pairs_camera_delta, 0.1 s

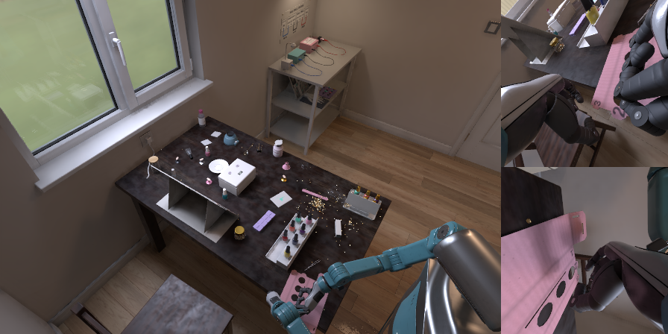R 188 553 1249, -63 30 71, -41 65 -64, 21, tips 16 22 106, 17 72 107, 6 44 74. L 100 590 1252, 2 74 67, 43 60 -67, 22, tips 17 -21 106, 17 -73 108, 6 -44 74. Base. Camera 2058, 0 -71 -71

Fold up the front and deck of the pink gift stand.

R: position x=+2 y=+3 z=+5 rotation rx=+0.0 ry=+0.5 rz=+0.5 grip=+1 thumb thumb_x=+0 thumb_y=+0 thumb_z=+0 index index_x=+0 index_y=+0 index_z=+0 middle middle_x=+0 middle_y=+0 middle_z=+0 | L: position x=+1 y=+1 z=+2 rotation rx=+0.0 ry=+0.5 rz=+0.5 grip=+1 thumb thumb_x=+0 thumb_y=+0 thumb_z=+0 index index_x=+0 index_y=+1 index_z=+0 middle middle_x=+0 middle_y=+0 middle_z=+0 | base forward=+0 left=+0 turn_left=+0.0
